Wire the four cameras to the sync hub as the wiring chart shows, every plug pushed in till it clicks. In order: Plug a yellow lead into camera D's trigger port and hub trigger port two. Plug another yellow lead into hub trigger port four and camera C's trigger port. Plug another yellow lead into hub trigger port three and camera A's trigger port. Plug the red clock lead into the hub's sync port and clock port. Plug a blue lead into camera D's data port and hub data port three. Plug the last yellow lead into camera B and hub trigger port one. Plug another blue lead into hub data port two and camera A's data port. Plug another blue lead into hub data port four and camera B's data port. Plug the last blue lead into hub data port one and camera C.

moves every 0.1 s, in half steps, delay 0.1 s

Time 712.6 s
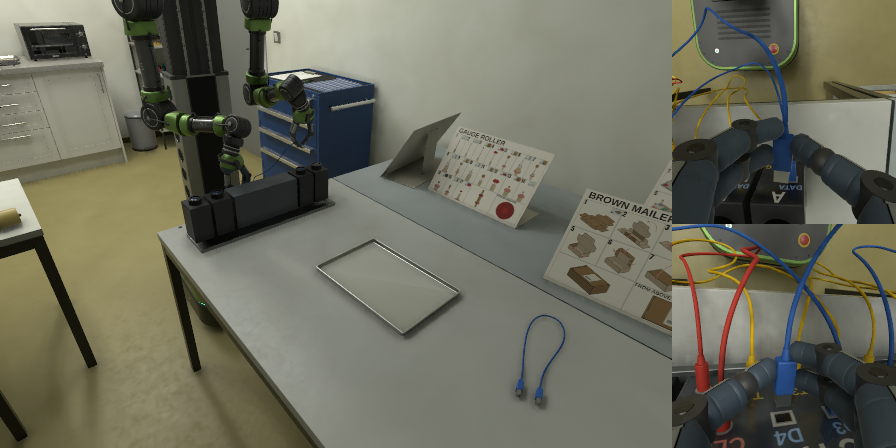C531 R414670585516597518565476573008t500487644i512512646m488513646e336611621 L466644646485599502586512550007t500513644i512491646m488487646e413608705

R511500488500500503500
R506500492
R506498492
R505498494
R504498495
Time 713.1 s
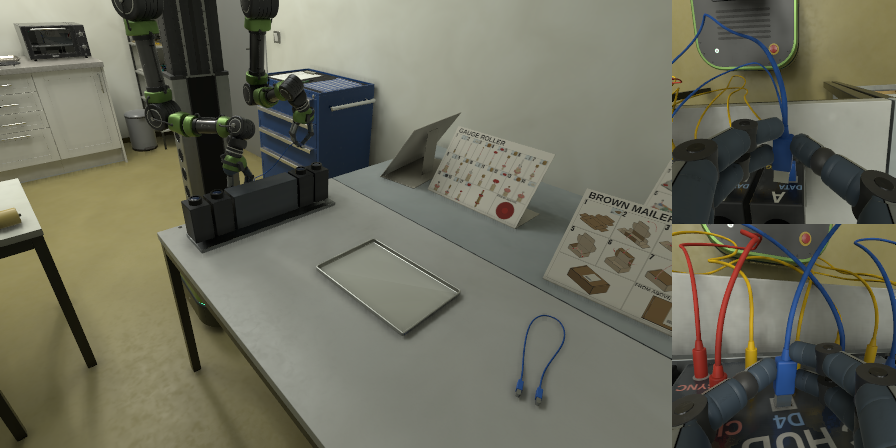C531 R416670583514597518565477573008t500487644i512512646m488513646e340611619 L466644646485599502586512550007t500513644i512491646m488487646e413608705

R502498497
hold
hold
R504498495
R506498492
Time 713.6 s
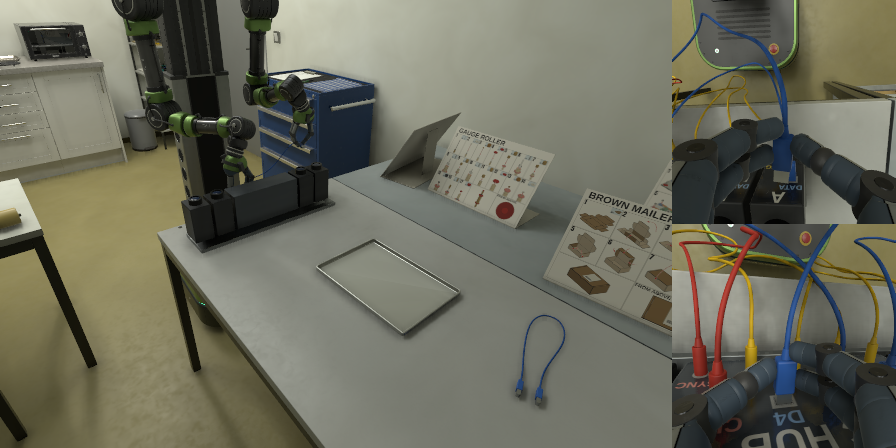C531 R416670582514597518565477573008t500487644i512512646m488513646e341611619 L466644646485599502586512550007t500513644i512491646m488487646e413608705

R508498489
R508498489
R509498487
R511498485
hold
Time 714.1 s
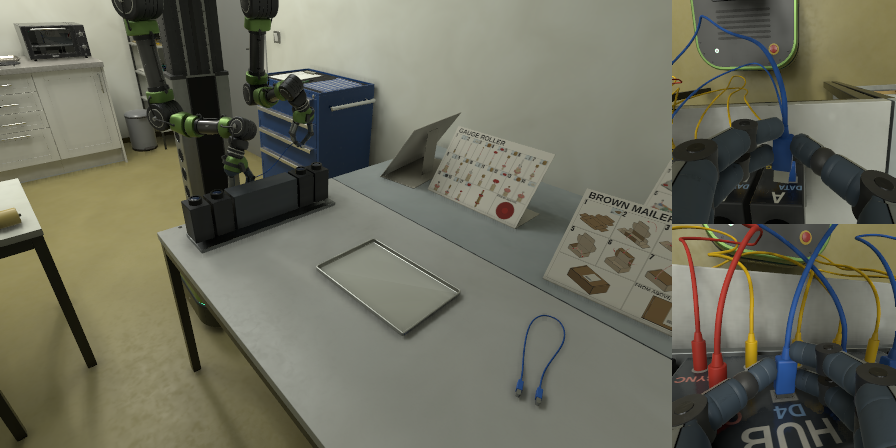C531 R417670581514597518565477573008t500488643i512512646m488513646e342611618 L466644646485599502586512550007t500513644i512491646m488487646e413608705

hold
hold
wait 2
R502498497 L490506493500498497500
R499498502500500500500t500509496i500492497m500491497 L481518481496494495500
Rt500501499i500499499m500498499 L469538458495490489500
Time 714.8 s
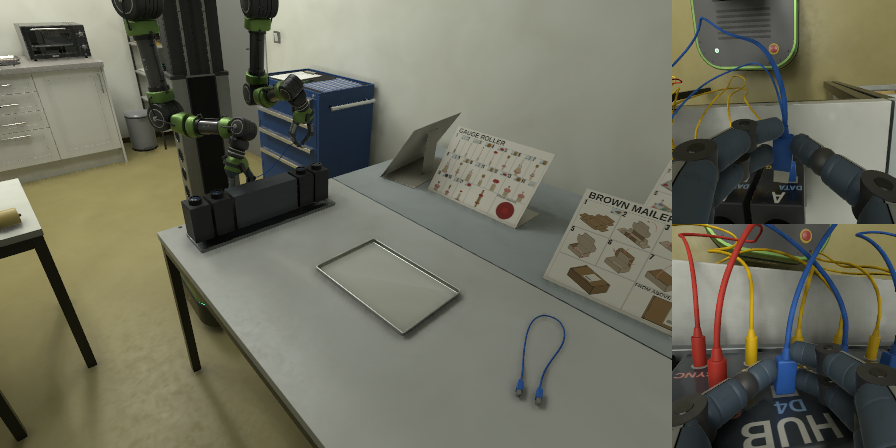C531 R418670581514597518565477573008t500488643i512512646m488513646e343611618 L465644646485599502586512550007t500513644i512491646m488487646e413608706

R497496500t500495502i500505501m500504501 L463556436493486485500
R496486505t500494502i500506501m500505501 L459570420492484484500
R493472510t500494502i500506501m500505501 L462578417492484484500
R483452523 L471576424494488488500
R470440530498498499500t500499500i500501500m500501500 L485570437
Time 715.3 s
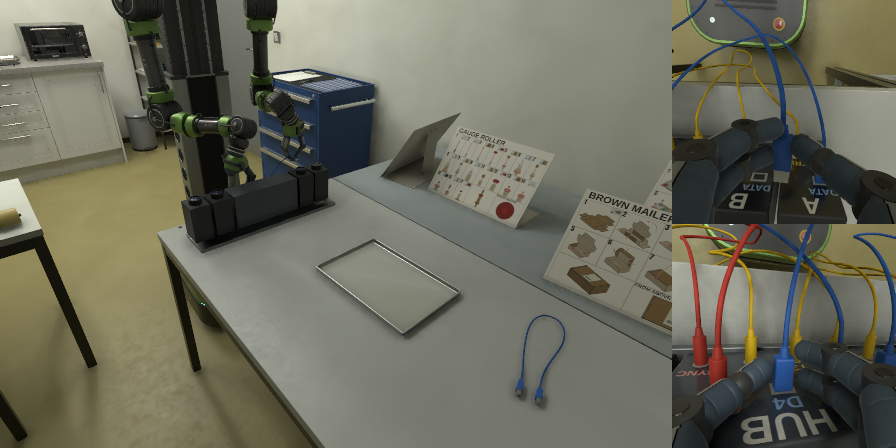C531 R418668581514597518565477573018t500482645i512517646m488517647e342611618 L458657632495600497581506558007t500513644i512491646m488487646e419609705

R447446535495498496500 L498558456
R425462532492498497500 L506546472
R413490518490500500500 L506528485
R414510502488502503500
R427522491485502504500
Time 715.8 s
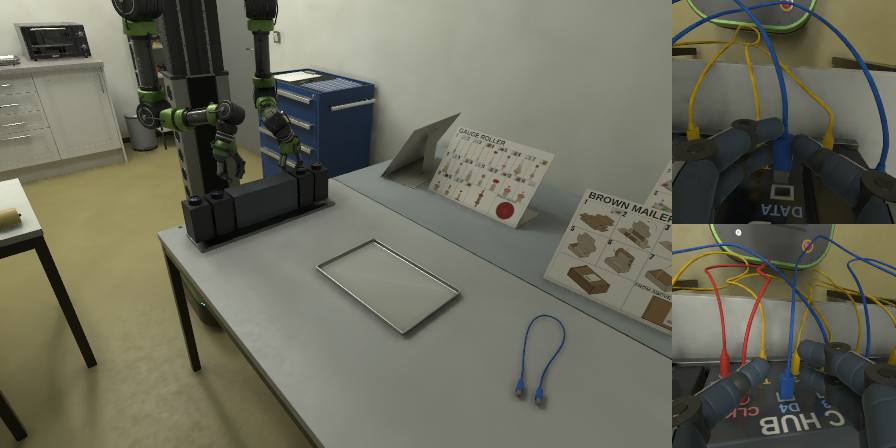C531 R406658587515598514564479574020t500481645i512518647m488518647e329611624 L457669622498600495580504560007t500513644i512491646m488487646e423611697

R441522489486502502500
R463516493
hold
R494500501
hold
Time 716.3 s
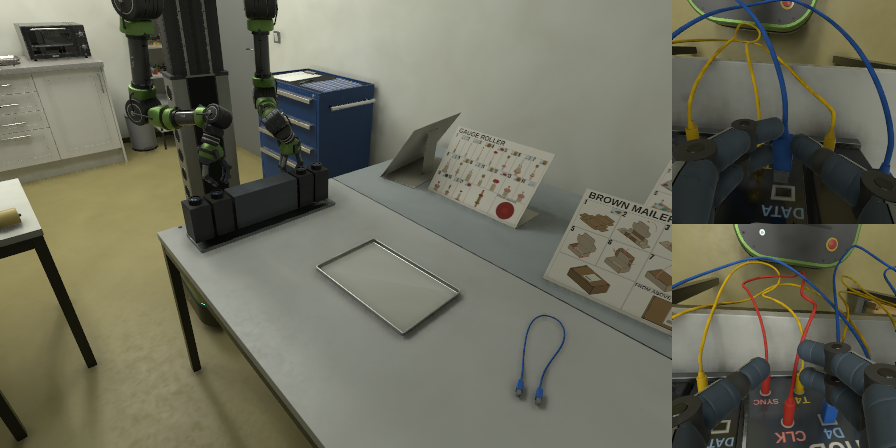C531 R394662585514599506565486575020t500481645i512518647m488518647e319609628 L457670622498600495580504560007t500513644i512491646m488487646e423611697

hold
R499500502
L500498503499500502500
L504498501499500504500
L507496498497500508500
L509496494497500510500
L509496494498500509500
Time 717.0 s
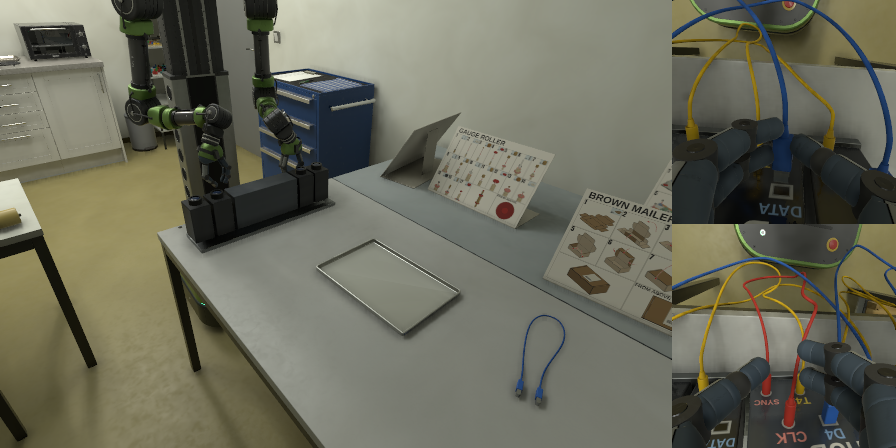C531 R394662585514599506565486575020t500481645i512518647m488518647e319609628 L458669621496600494580507560007t500513644i512491646m488487646e423611697

L510498493498500506500
L509500492
L508500493
L505498494
L505498494
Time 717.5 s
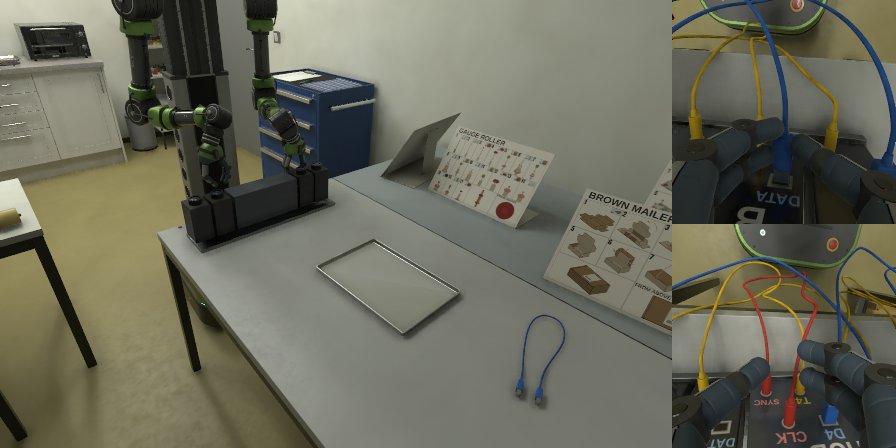C531 R394662585514599506565486575020t500481645i512518647m488518647e319609628 L460669620491599493579511560007t500513644i512491646m488487646e423611694

L504498495
hold
hold
L505498494
L507498490
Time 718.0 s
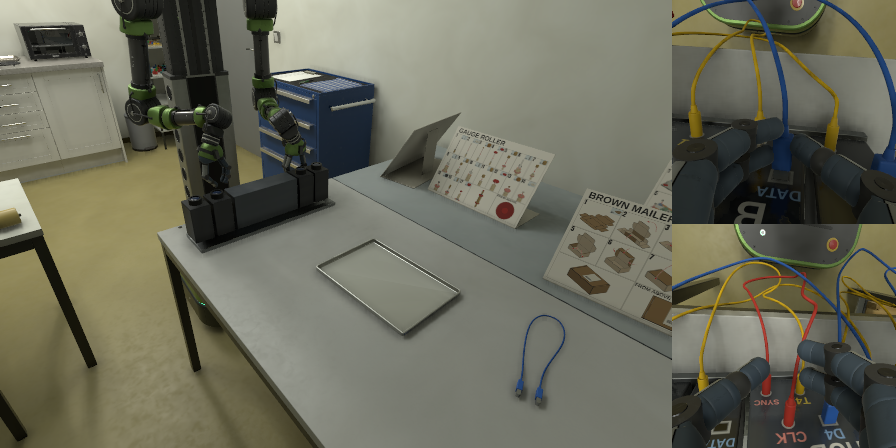C531 R394662585514599506565486575020t500481645i512518647m488518647e319609628 L461669619491599493579511560007t500513644i512491646m488486646e423611693

L510498490
L510500490
L509498487
L511498485
L511498485
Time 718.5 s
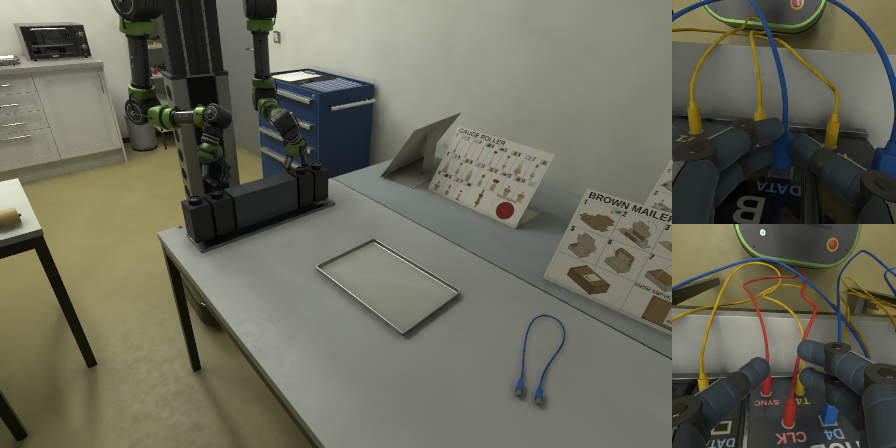C531 R394662585514599506565486575020t500481645i512518647m488518647e319609628 L462669618491599494579511560007t500513644i512491646m488486646e424611692

R501500498
hold
hold
hold
R502488494500508500500t500499500i500501500 L502498497500500500500t500489495i500510496m500510496
R505472486500520497500 L500498500t500496498i500502498m500504498
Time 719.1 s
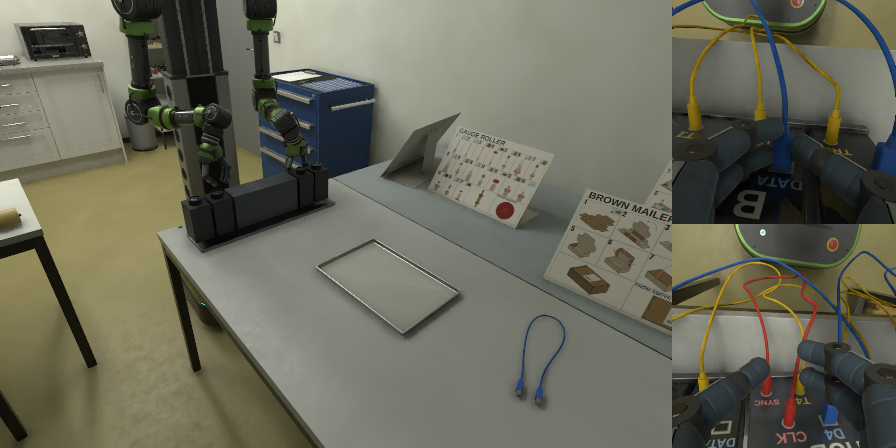C531 R394662585514599506565486575020t500481645i512518647m488518647e319609628 L462669617491599494579511560007t500513644i512491646m488486646e424611691

R515452466495532489500 Lt500504501i500494500m500498500
R525438446490540480500 L499496502t500506502i500491501m500495501
R534422423485548469500 L495482506t500507502i500491501
R537414408482556460500 L491462516i500492501
R542406399481562451500 L479438532498502499500t500502500i500497500
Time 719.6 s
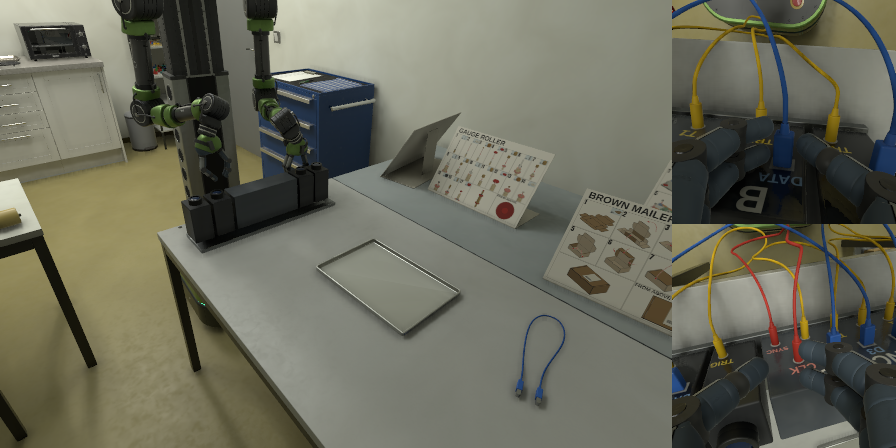C531 R399650574528596495581480555022t500480645i512519647m488518647e323610628 L462667617491599494579511560019t500519645i512483646m488482647e424611691

R542406399482568447500 L479422542495504496500m500499500
R541408404484572444500 L518412540494500495500
R538414411490574443500 L573410526490490493500
R535424419498574442500 L617418509484470491500
R536430424505572439500 L637428499477452488500
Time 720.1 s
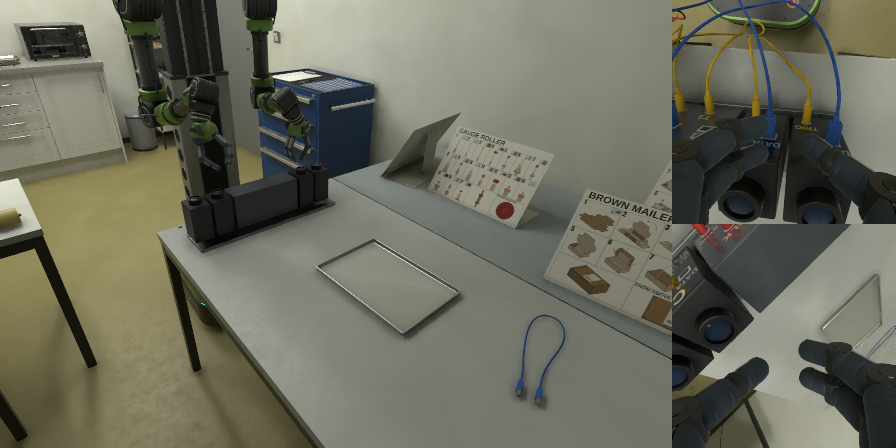C531 R409630552552577463585448513022t500480645i512519647m488518647e332611625 L467650624494599489578511561022t500520645i512481646m488481647e421611697

R532436429512572439500 L644436494467438488500
R530438435517572440500 L645438492459428488500
R527440440524570441500 L638440492452422492500
R523446448526566445500 L622446496449424495500
R514464463520546460500 L581464498462448497500
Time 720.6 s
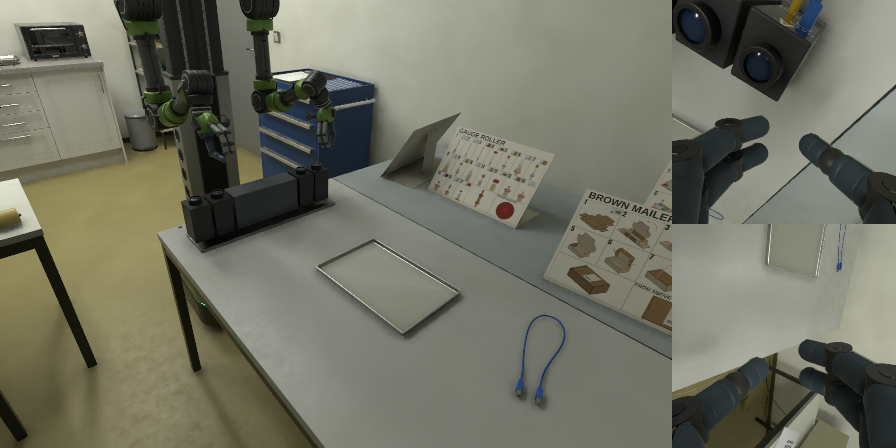C531 R416615536556557440547419466022t500480645i512519647m488518647e340611618 L499636622513592462541529586022t500520645i512481646m488481647e426611685

R506482482 L539482501480474497500
hold
L499498502498498499500
hold
hold
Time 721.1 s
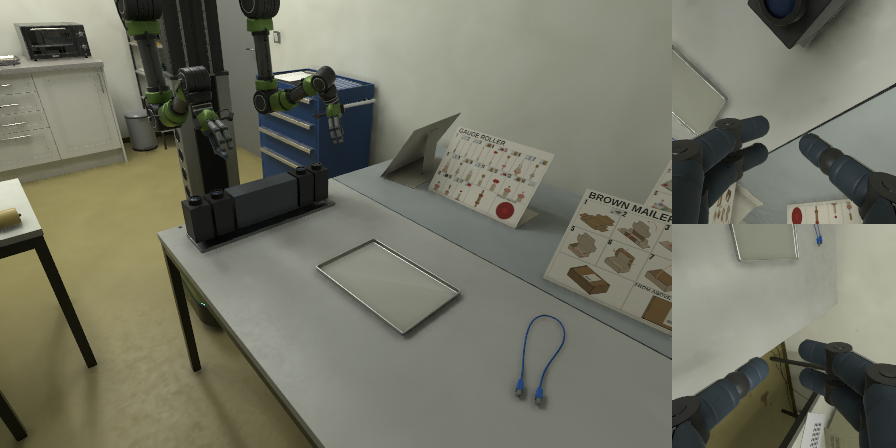C531 R418612532553554435530416455022t500480645i512519647m488518647e342611615 L507633621521586454527540588022t500520645i512481646m488481647e429611683

Lt500508503i500493503m500492502
Lt500525505i500475505m500475504
R499498502 Lt500540504i500462503m500461503
Lt500545498i500454498m500454498
Lt500532495i500467495
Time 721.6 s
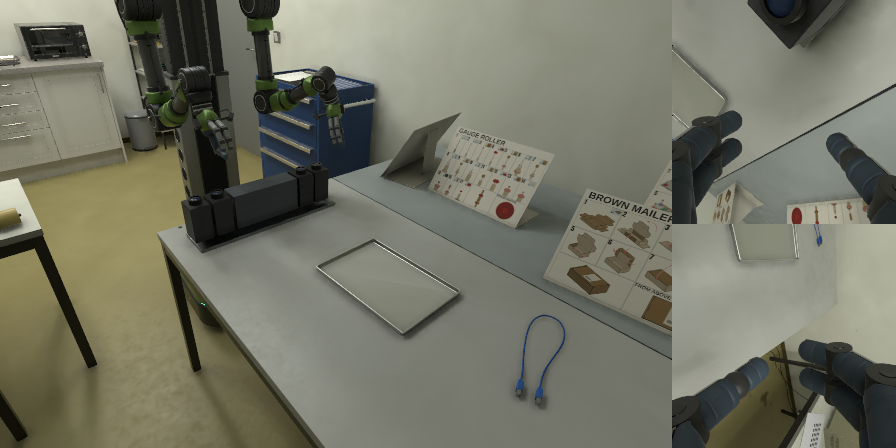C531 R418612532553554435531416455022t500480645i512519647m488518647e342611615 L507633621521586454527540588080t500550651i512453651m488453651e429611683

Lt500518495i500481495m500481495
hold
Li500497499m500497499
R501496498502504497500 L503496500497496500500
R507480480514522481500 L528486499479474505500
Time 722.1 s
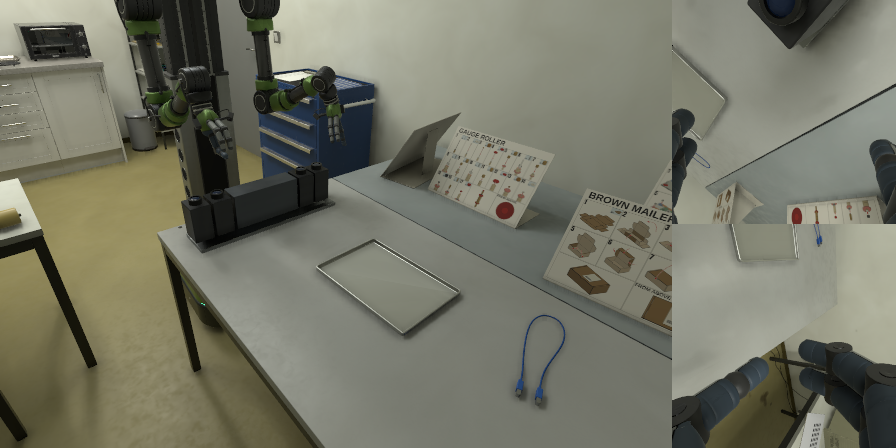C531 R418612532553554435531416455022t500480645i512519647m488518647e343611615 L507633621521586454527540588126t500575645i512426646m488426646e429611683

R517460460527544463500 L557474497458450509500
R525446442539560454500 L577468497442432515500
R533438432546566452500 L581466495437426521500
R536428424549568454500 L578466495438426527500
R538420418549570457500 L578466495439428532500
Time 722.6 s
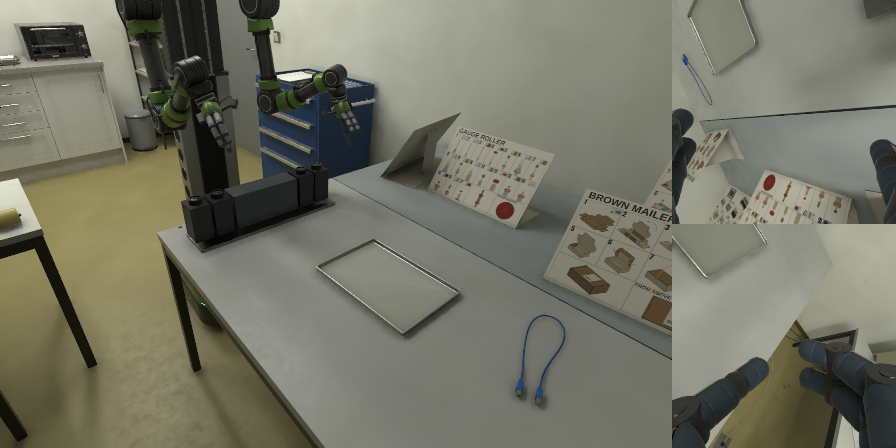C531 R423602521544557430487427432022t500480645i512519647m488518647e350609605 L520627619536570439487569571126t500575645i512426646m488426647e433611681

R540410408550572465500 L577466497442430539500
R545404399549572474500 L578464495442430545500
R548400394547570483500 L584462494446432550500
R549398392544570490500 L590460492448434554500
R551400393543568502500 L600456492452438559500
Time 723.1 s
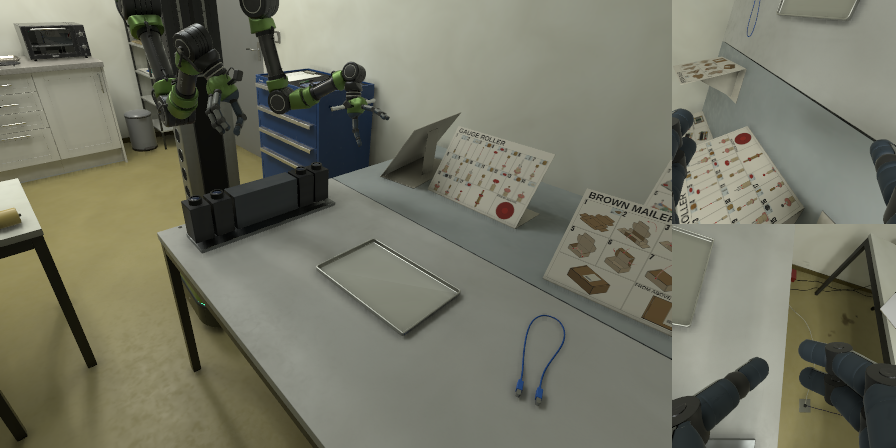C531 R432583499521575437436462434022t500480645i512519647m488518647e369595578 L539619618551556435437576517126t500575645i512426646m488426647e445609679

R549402397543564512500 L609450491457442562500
R541418414541552522500 L618446492468446564500
R533438432540540527500 L623442491478452563500
R523462455536526529500 L630438489488452561500
R513478472534514528500 L635434488494448555500
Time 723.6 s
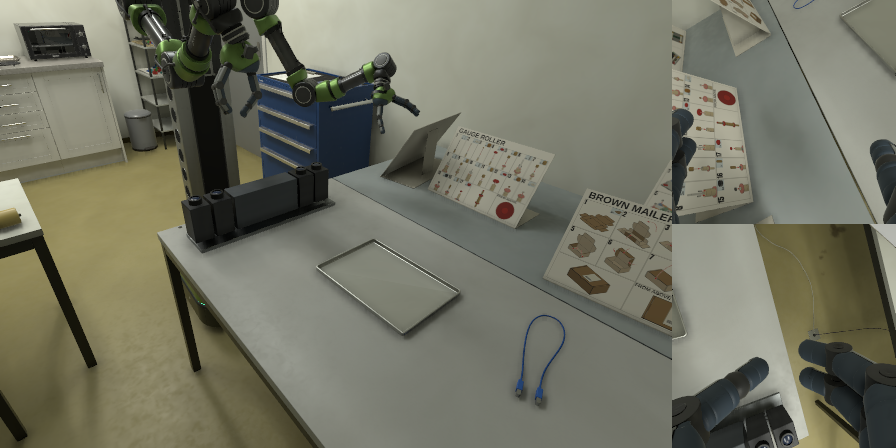C531 R442566480487592463416470455022t500480645i512519647m488518647e388558553 L565609615549565442413537467126t500575645i512426646m488426647e471599674

R503488490529506524500 L635434485493436540500
R493492500524504518500 L631436484488422516500
R488494506516502512500 L625440482486410495500
L622442483486404482500
R492498504503500502500 L622442483489402477500
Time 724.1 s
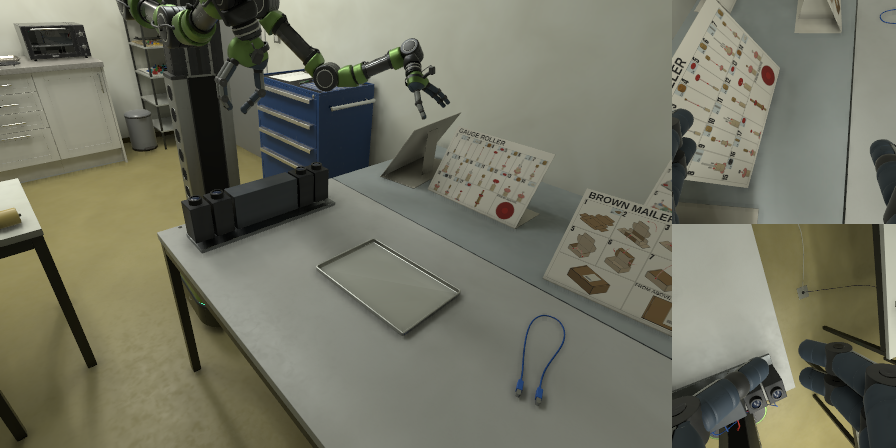C531 R442564478471594482419466453022t500480645i512519647m488518647e393530546 L595596612561571465438515423126t500575645i512426646m488426647e492581668

L620446482492404474500
L615448482496412475500
L602452483498420476500
L583456484500434480500
L564464487503450482500
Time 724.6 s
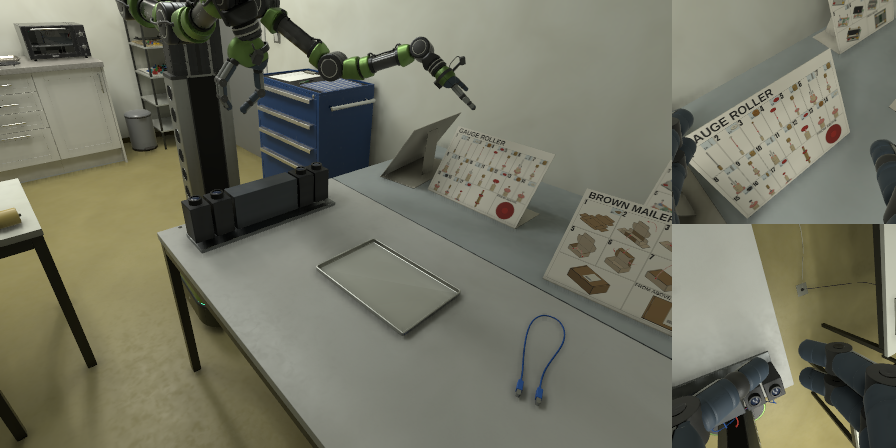C531 R443564478470594483419466453022t500480645i512519647m488518647e394527546 L622585610579560511503515401126t500575645i512426646m488426647e498569656

L538474493502468487500
L515484496
hold
hold
L494496501501500498500
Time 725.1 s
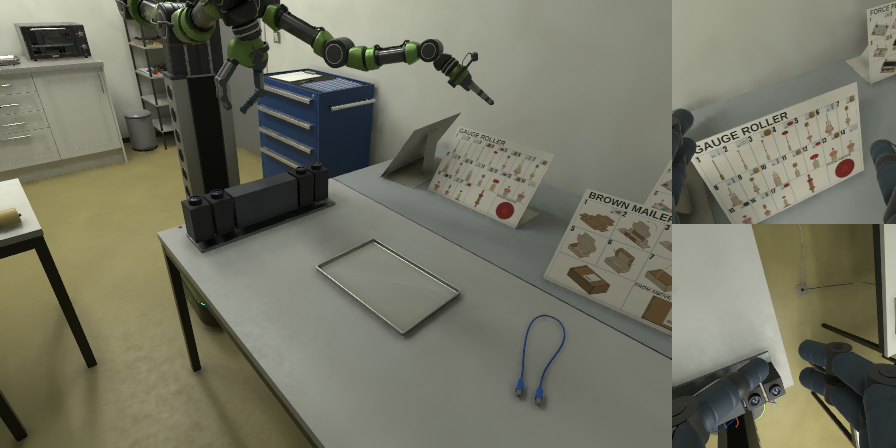C531 R442564478470594483419466453022t500480645i512519647m488518647e394528546 L629581609579555527522515404126t500575645i512426646m488426647e503556649

hold
hold
hold
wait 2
R492498504 L492496504
R491498506 L490494503
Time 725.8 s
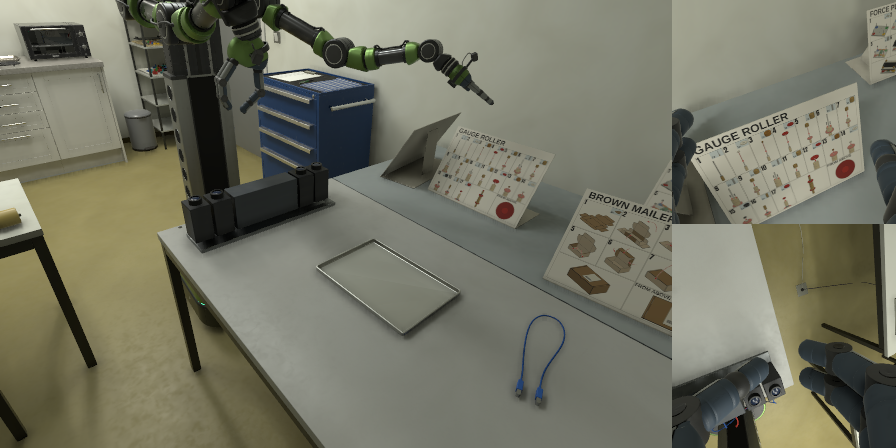C531 R442564478470594483419466453022t500480645i512519647m488518647e393528546 L629581609579555527522515404126t500575645i512426646m488426647e503556649

hold
hold
hold
hold
B503501498
B508503494
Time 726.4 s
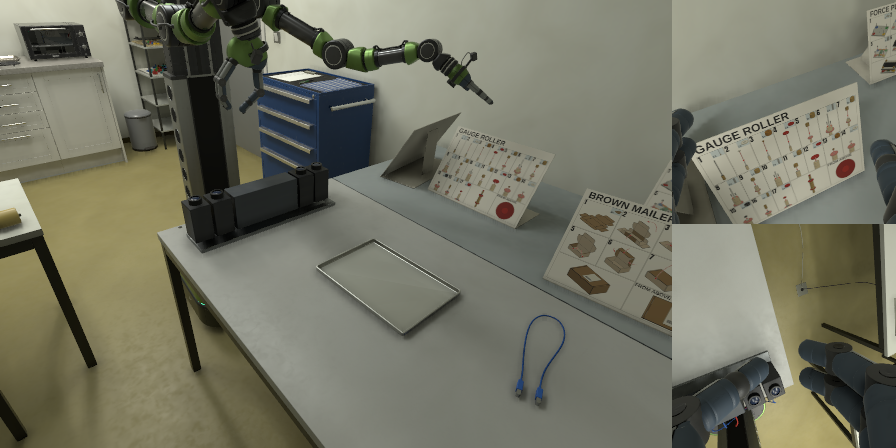C531 R442564478470594483419466453022t500480645i512519647m488518647e393529546 L629581609579555527522515404126t500575645i512426646m488426647e503557649

B514505490
B521508485
B527510481
B532511476
B537512473
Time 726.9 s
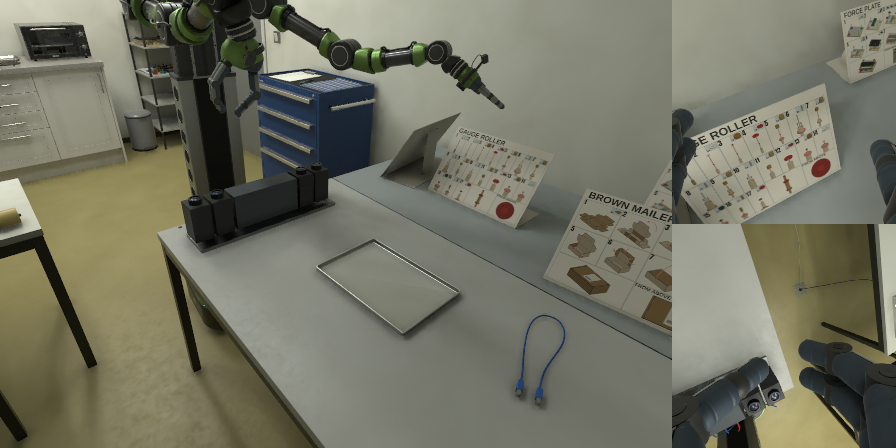C531 R441563469469594485417466457022t500480645i512519647m488518647e396528540 L634581589581555523517515403126t500575645i512426646m488426647e509556638

B541514470
B544516468
B546516466
B548516465
B549516465
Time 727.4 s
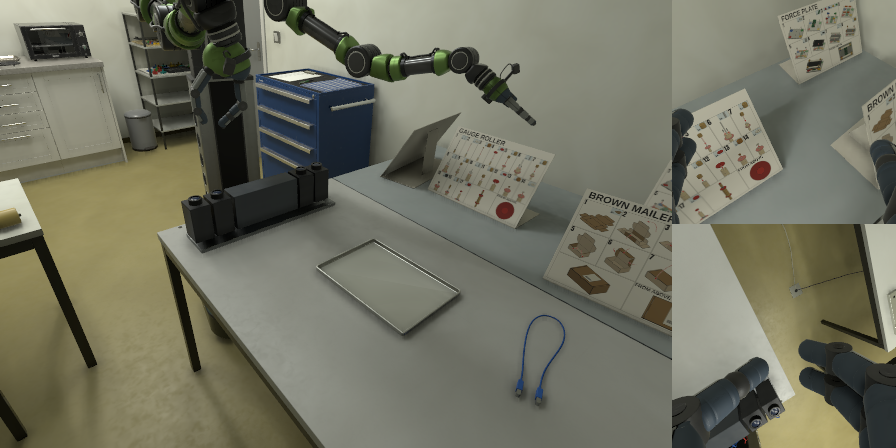C531 R436563447468594488412466467022t500480645i512519647m488518647e400529524 L643581544583555513506515401126t500575645i512426646m488426647e524557609

B549517465
L495496502 B547516465
B544515467
B541514470
B538513473
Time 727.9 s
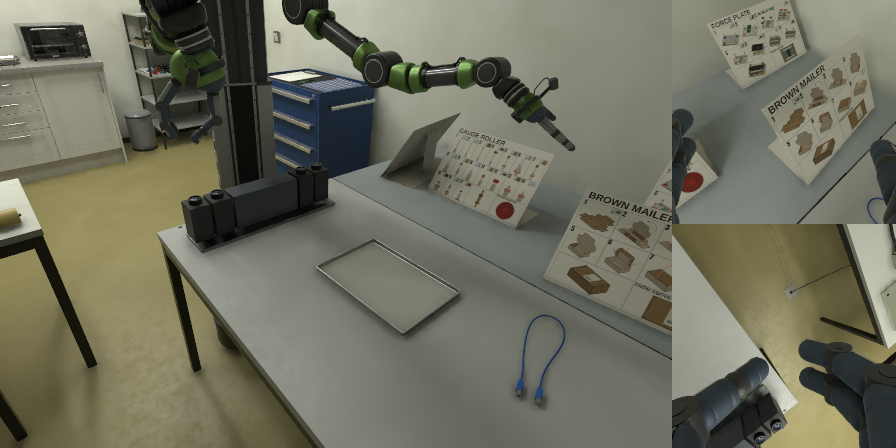C531 R429564424466594493409466478022t500480645i512519647m488518647e402529506 L646581495584555503493515401126t500575645i512426646m488426647e536557573

B533511475
B527510479
B521508484
B515506489
B509503494
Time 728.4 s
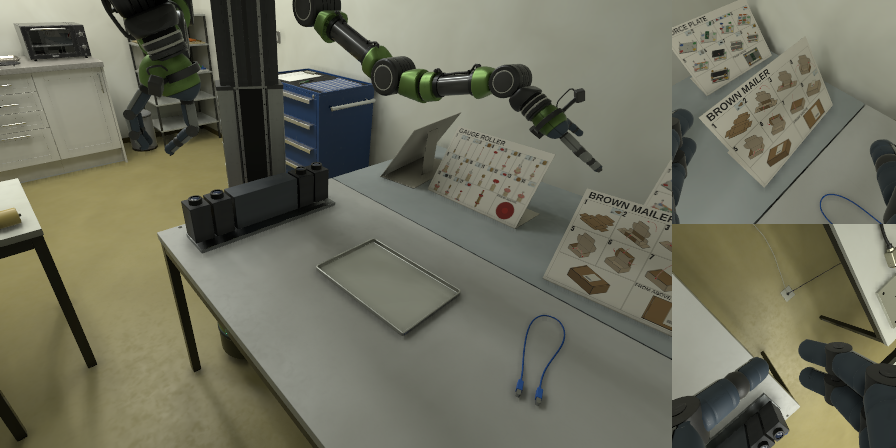C531 R423564411466594495407466486022t500480645i512519647m488518647e402529493 L645581464584555496486515402126t500575645i512426646m488426647e541557550

hold
hold
hold
hold
hold
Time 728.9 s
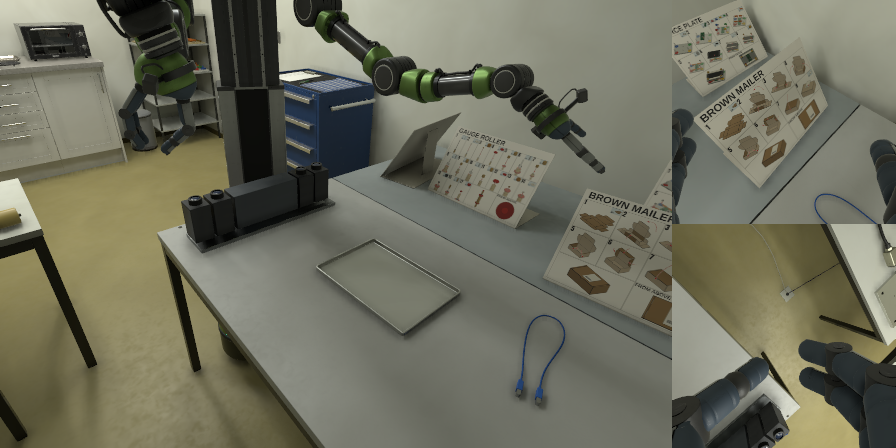C531 R422563411466594495407466486022t500480645i512519647m488518647e402529492 L644580463584555496485515402126t500575645i512426646m488426647e542557546

hold
hold
hold
hold
hold
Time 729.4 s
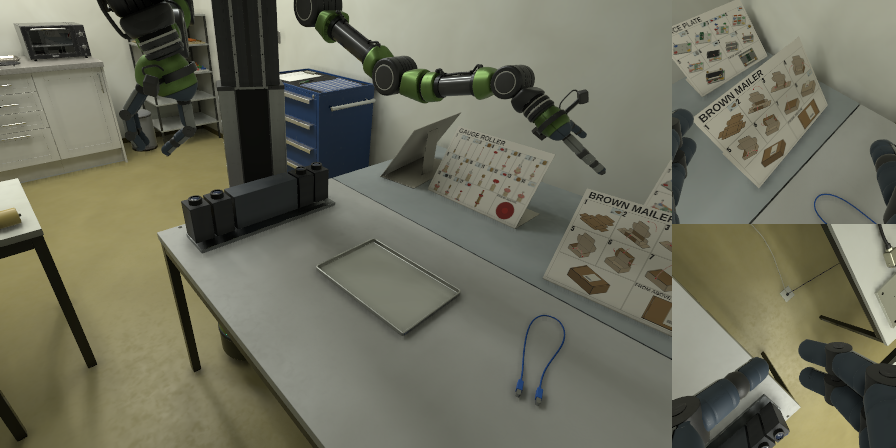C531 R422564410466594495407466486022t500480645i512519647m488518647e402529492 L644581462584555496485515402126t500575645i512426646m488426647e542557546

R497504505 L495500503
R497510503e500498498 L496508501e501502494
R497520503e500508498 L496518501e501512494
R497526505e500518498 L497526503e501522496
R497534505e500524498 L497530503e501526496
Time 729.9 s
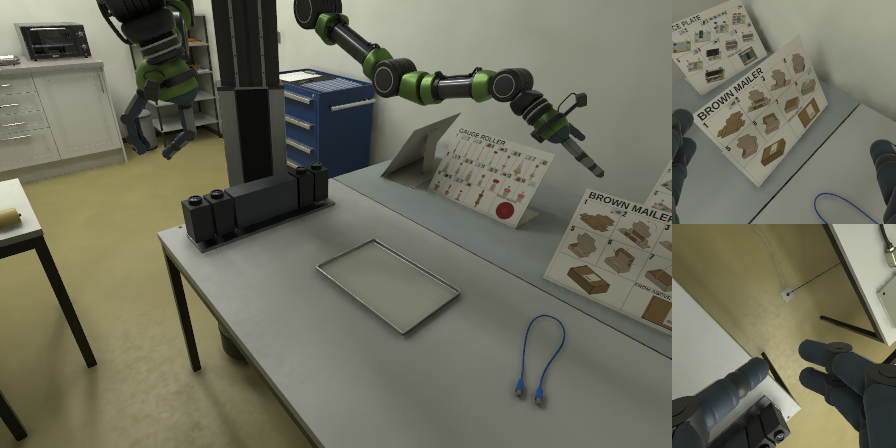C531 R422566410466594495407466486022t500480645i512519647m488518647e402530492 L644583462584555496485515402126t500575645i512426646m488426647e542558546

R497542505e500532498 L497538503e501534496
R495548505e500538498 L495546503e501542496
R495554505e500544498 L495554503e501546496
R495562505e500550500 L495560503e501546496
R497564505e500550500 L497562503e501544496
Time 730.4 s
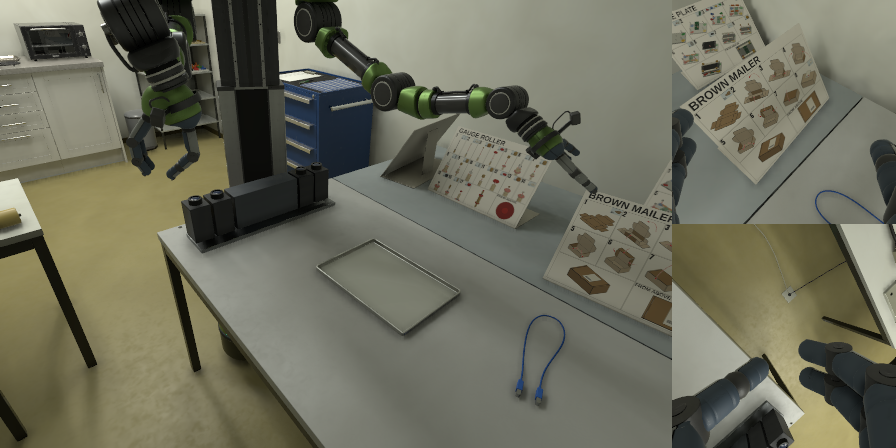C531 R422576410466594495407466486022t500480645i512519647m488518647e402540492 L644594462584555496485515402126t500575645i512426646m488426647e542568546

R497556505e500544500 L497554503e501542496
R497548505e500540498 L497548503e501542496
R497550505e500540498 L495548503e501542496
R497548505e500538498 L495546503e501542496
R497550503e500538498 L495546503e501542496
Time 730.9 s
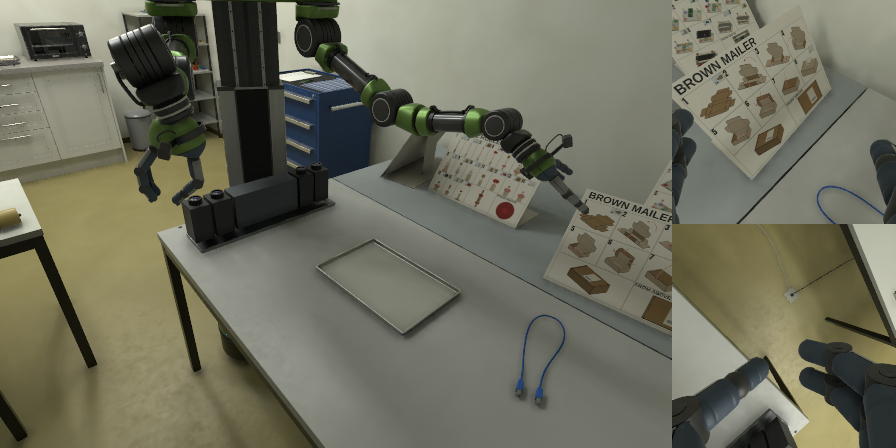C531 R422589411466594495407466486022t500480645i512519647m488518647e402553492 L644607462584555496485515402126t500575645i512426646m488426647e542580546

R497550503e500540498 L497548503e501542496
R497550503e500540498 L497546503e501542496
R497550505e500542498 L497548503e501542496
R497548505e500540498 L497546503e501542496
R497548505e500540498 L495546503e501542496
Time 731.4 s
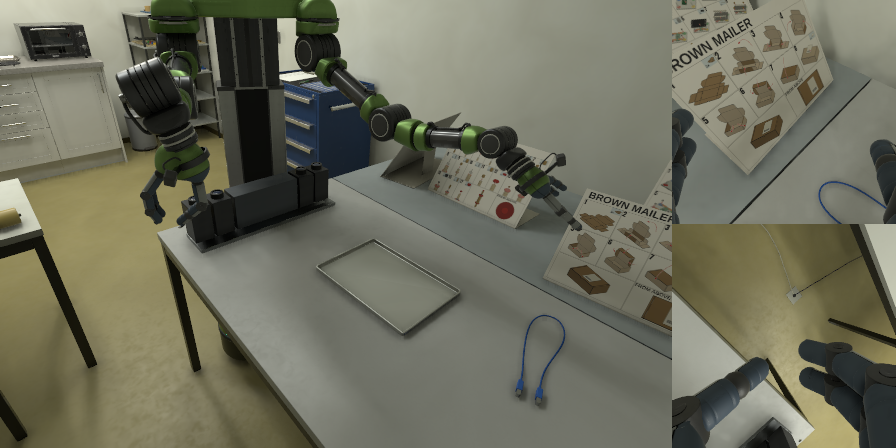C531 R422600411466594495407466486022t500480645i512519647m488518647e402564492 L644618462584555496485515402126t500575645i512426646m488426647e542591546

R497548505e500538498 L495546503e501542496
R497546503e500538498 L495544503e501540496
R497546503e500538498 L497544503e501540496
R497546503e500538498 L497544503e501540496
R497548505e500540498 L498546501e501540496
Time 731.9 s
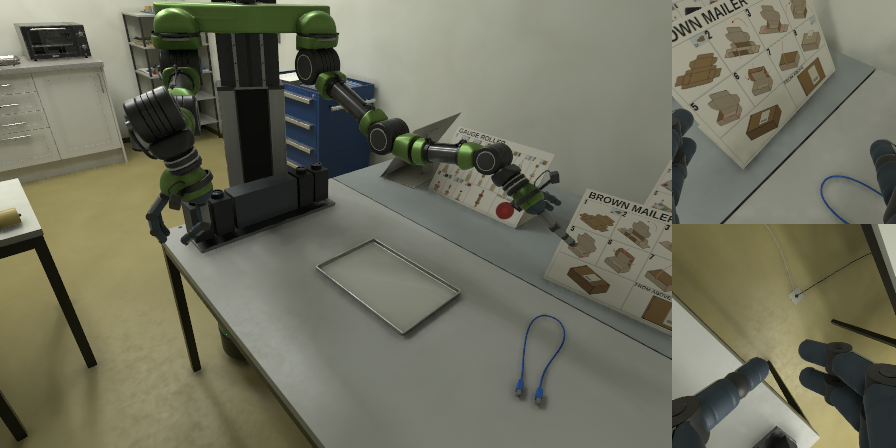C531 R422611411466594495407466486022t500480645i512519647m488518647e402575492 L644629462584555496485515402126t500575645i512426646m488426647e542602546

R497552505e500542498 L498550501e501542496
R495552505e500542498 L496548501e501544496
R495550503e500540498 L495546503e501544496
R497546503e500538498 L495544503e501542496
R497548503e500540498 L497548503e501542496
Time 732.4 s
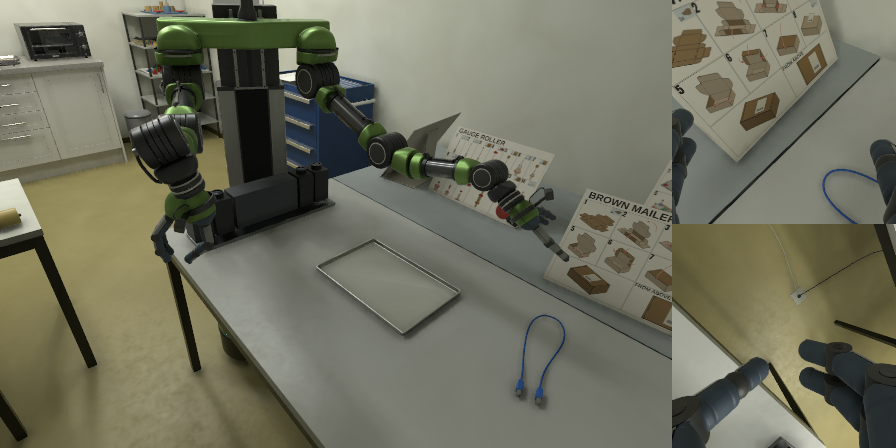C531 R422623411466594495407466486022t500480645i512519647m488518647e402586492 L644640462584555496485515402126t500575645i512426646m488426647e542613546

R497548505e500542498 L497548503e501544496
R497550505e500544498 L497548503e501544496
R497548503e500540498 L497544503e501542496
R497550503e500540498 L497546503e501542496
R497550503e500540498 L497546503e501542496
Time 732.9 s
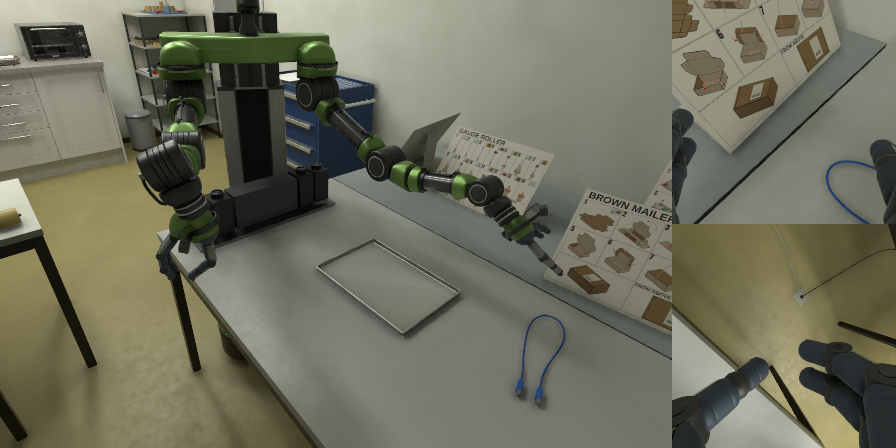C531 R422634411466594495407466486022t500480645i512519647m488518647e402597492 L644651462584555496485515402126t500575645i512426646m488426647e542624546

R497550505e500542500 L498548501e501542496
R497548505e500542498 L498546501e501542496
R497548503e500542498 L496548501e501544496
R497550503e500542498 L495548503e501546496
R497548503e500542498 L495548503e501544496
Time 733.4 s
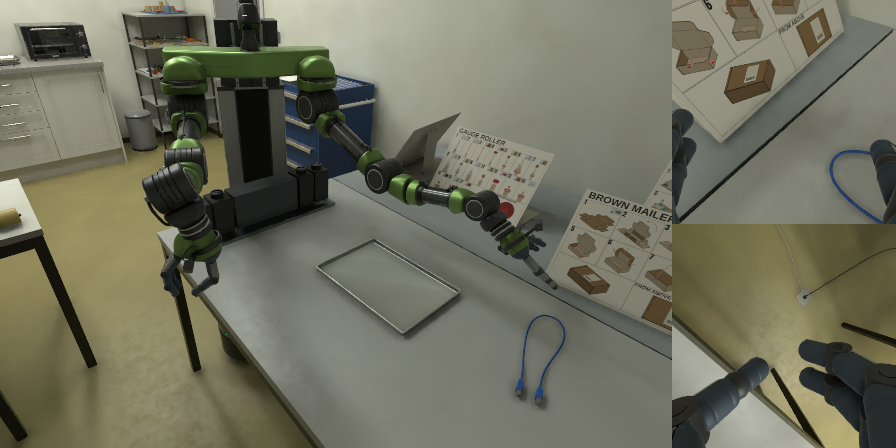C531 R422644411466594495407466486022t500480645i512519647m488518647e402608492 L644661462584555496485515402126t500575645i512426646m488426647e542635546

R497550503e500542500 L497546503e501542496
R497548503e500540498 L498544501e501542496
R497550503e500542498 L498546501e501544496
R497546503e500542498 L498546501e501546496
R497542503e500540498 L497542503e501546496
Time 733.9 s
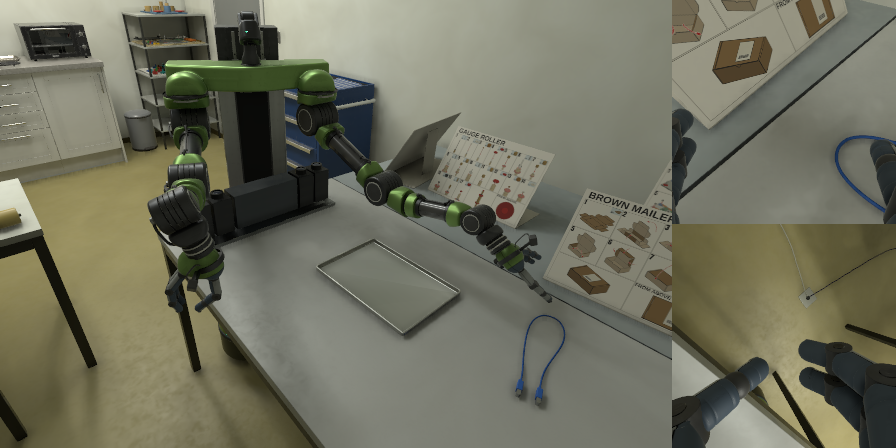C531 R422656411466594495407466486022t500480645i512519647m488518647e402619492 L644673462584555496485515402126t500575645i512426646m488426647e542646546

R497536503e500534498 L497534503e501540496
R497528505e500524498 L497524503e501530496
R497520505 L497518503e501518496
R497512503 L498510501e501506496
hold
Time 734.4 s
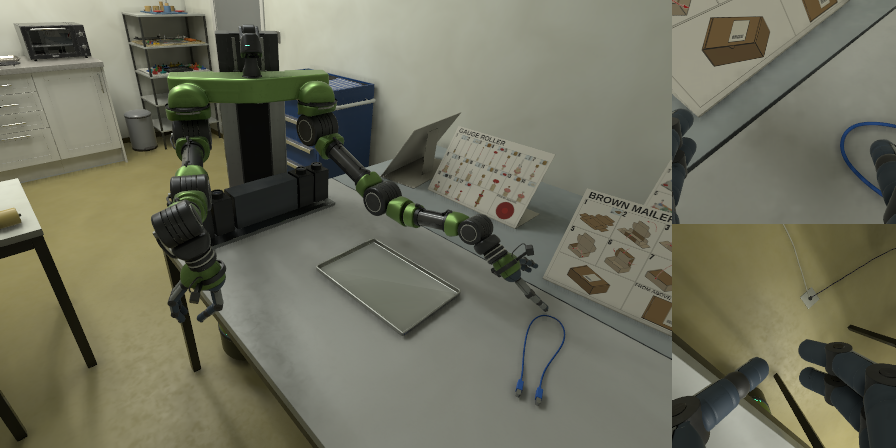C531 R422663411466594495407466486022t500480645i512519647m488518647e402628492 L644680462584555496485515402126t500575645i512426646m488426647e542656546

hold
hold
L500506498500504500500
L503516495500506500500
L506524491500508500500
L506524491500508500500
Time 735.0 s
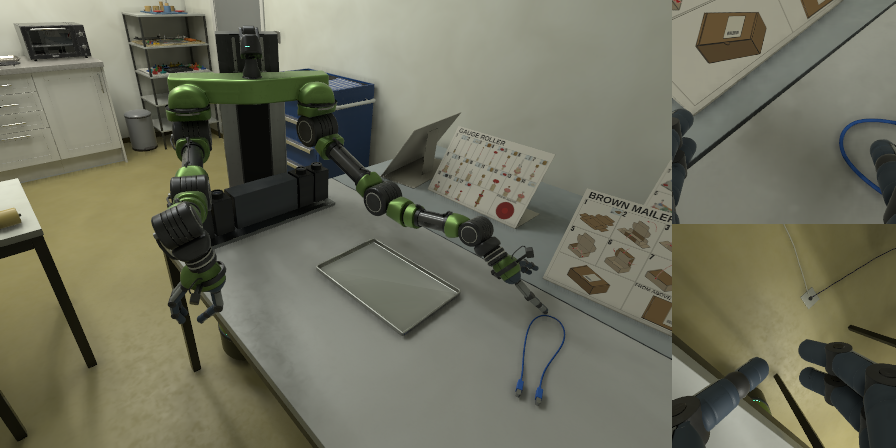C531 R422663411466594495407466486022t500480645i512519647m488518647e402628491 L645682462583555494483515403126t500575645i512426646m488426647e543656546

L505522495
L500520500
L497516503
L497512503
hold
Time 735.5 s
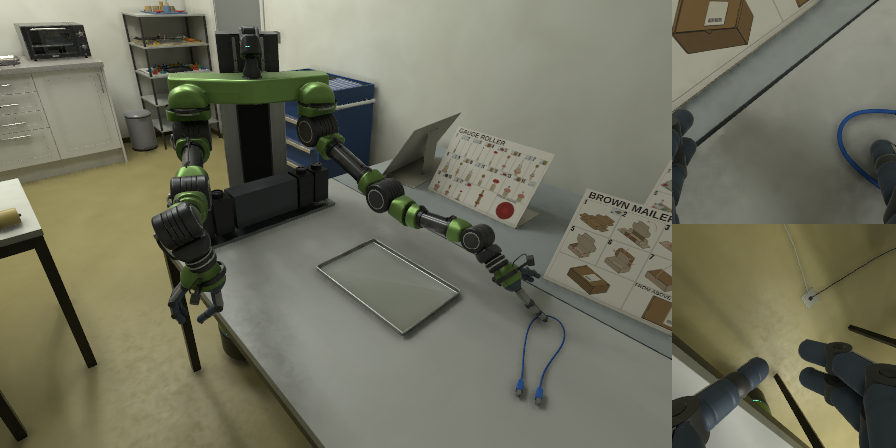C531 R422663411466594495407466486022t500480645i512519647m488518647e402628491 L646688460583555492480515403126t500575645i512426646m488426647e544653546

hold
hold
L495496503
hold
hold
hold
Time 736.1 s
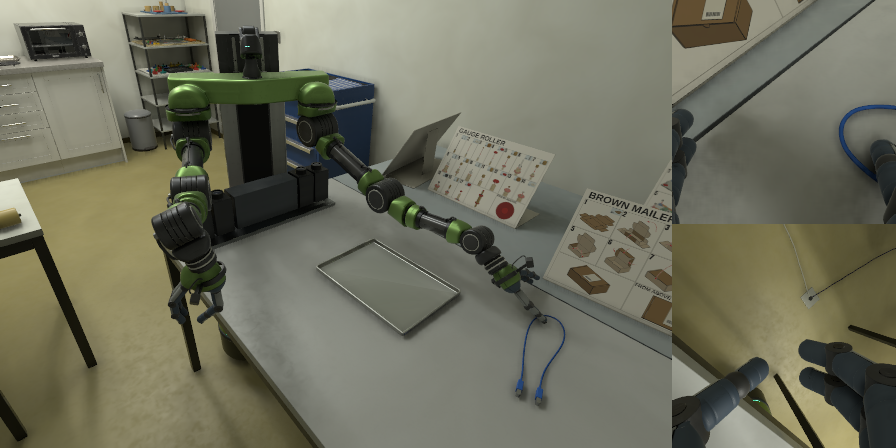C531 R422663411466594495407466486022t500480645i512519647m488518647e402628491 L646689460583555491480515403126t500575645i512426646m488426647e544653546

L497498503499500498500
L497498503498502500500
L497500512500502502500
L496498524502502509500
L495498534503502511500
L496496538502502515500
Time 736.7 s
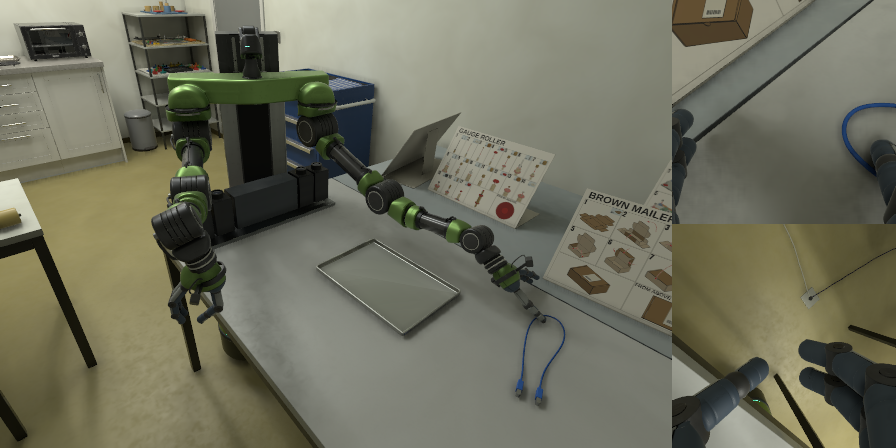C531 R422663410466594495407466486022t500480645i512519647m488518647e402628491 L646689461582556491479515403126t500575645i512426646m488426647e544655547

L497496543502502517500
L496496547503502519500
L496496548505500520500
L495496550505498522500t500498500i500501500m500501500
L491496551504496524500t500494502i500504501m500504501
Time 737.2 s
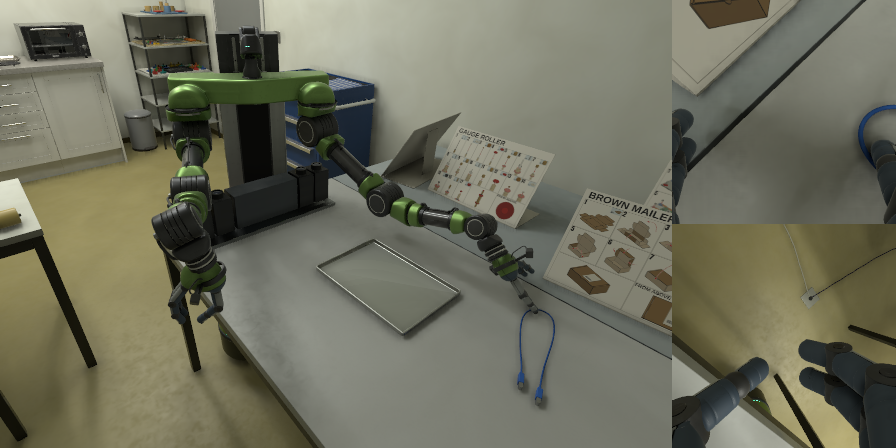C531 R422663411466594495407466486022t500480645i512519647m488518647e402628491 L645689470574566491475514404126t500575645i512426646m488426647e546660552

L486496548504494524500t500488504i500509503m500508503
L480498546506494526500t500483505i500513504m500513504
L475498547507492529500i500511503m500511503
L471500548507492531500t500487503i500509502m500509502
R499500504 L471502550507492531500t500493501i500504500m500504500
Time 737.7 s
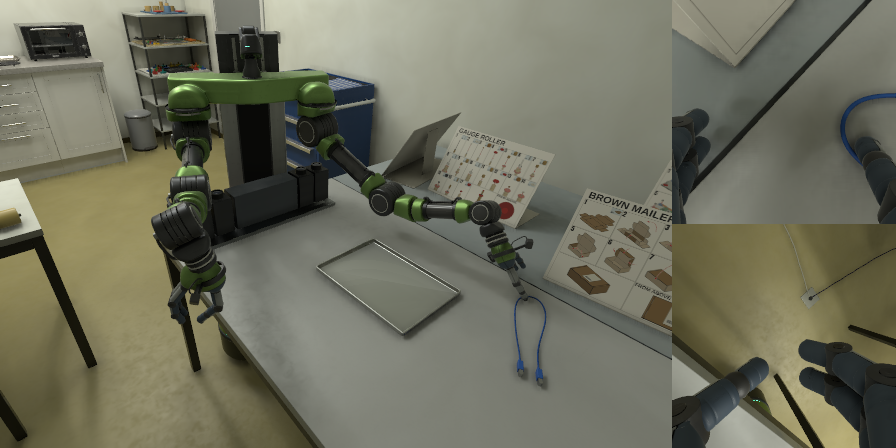C531 R422663411466594495407466486022t500480645i512519647m488518647e402628491 L642689481560580495477512403107t500562649i512438650m488438650e548661555

L469504550507490531500t500493500i500504500m500504500
L465506549506490533500t500496500i500501500m500501500
L463506548506490533500t500494500i500503500m500503500
L463506548506490533500t500496499i500502499m500502499
L463506546505490530500t500494499i500504499m500503499
